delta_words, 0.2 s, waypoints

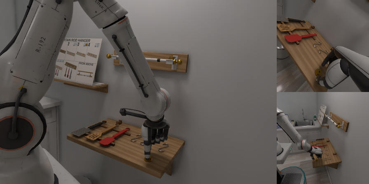R 72 403 713, 1 100 0, 18 0 98, 27, tips 21 32 177, 21 100 178, 9 62 105, -14 57 94, -30 55 85. Base. Camera 448, 1 20 98, 100 -7 0

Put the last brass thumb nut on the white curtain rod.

R down 2 away 1 open 1t500500500i499500500m500499499r500500500l500500500 B500500500
